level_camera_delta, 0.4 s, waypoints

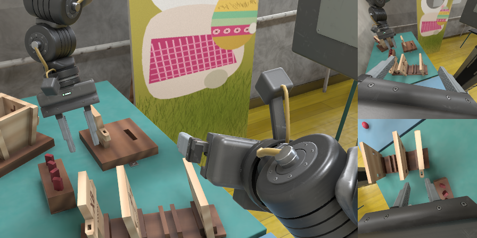R -197 431 686, 24 94 -25, -94 16 -29, 38. L 63 277 425, -21 38 90, 96 25 12, 110. Base. Camera 617, 0 48 88, 100 0 0

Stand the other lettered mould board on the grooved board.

R513511409500510501500 L500500500 B500500500
